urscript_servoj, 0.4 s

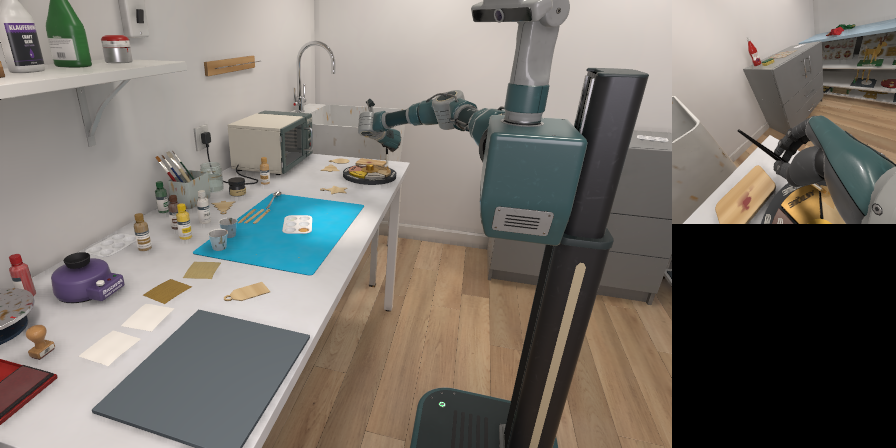R joints 97 66 -121 51 -131 85 -10, 462 -778 112, 28 -71 -64, -93 -37 0, 4, tips 15 37 124, 24 56 125, 6 56 125, -10 43 56, -22 42 51. Torso joints 555. Base. Camera 146 957 554, 26 -87 -41, -96 -29 1
servoj([1.7015, 1.1567, -2.1163, 0.8862, -2.2901, 1.4779, -0.1821])
rq_move(245)
set_thumb([0.015, 0.037, 0.124])
set_index([0.024, 0.056, 0.125])
set_middle([0.006, 0.056, 0.125])
set_ring([-0.010, 0.043, 0.056])
set_little([-0.022, 0.042, 0.051])
set_torso([0.555])
set_base([0.000, 0.000, 0.0000])

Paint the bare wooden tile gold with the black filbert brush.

servoj([1.7614, 1.2028, -2.1118, 1.0439, -2.3307, 1.5829, -0.1350])
rq_move(255)
set_thumb([0.016, 0.053, 0.118])
set_index([0.022, 0.048, 0.122])
set_middle([0.005, 0.048, 0.121])
set_base([0.000, 0.000, 0.0001])
